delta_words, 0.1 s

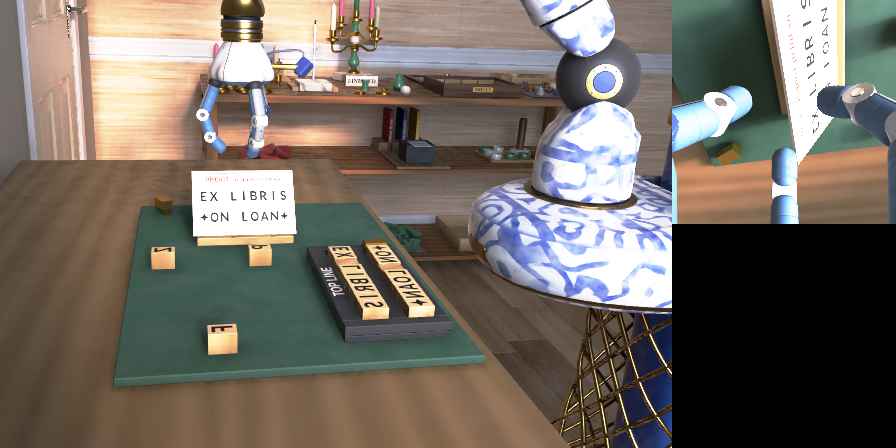R -130 232 1055, 1 100 -3, -45 -2 -89, 46, tips 0 -31 147, 27 16 147, -27 16 147. Base. Camera 377, 1 32 95, 100 -5 0

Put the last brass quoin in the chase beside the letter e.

R left 55 down 15 away 31 cw 11 open 1t500500500i500500500m500500500 B500500500
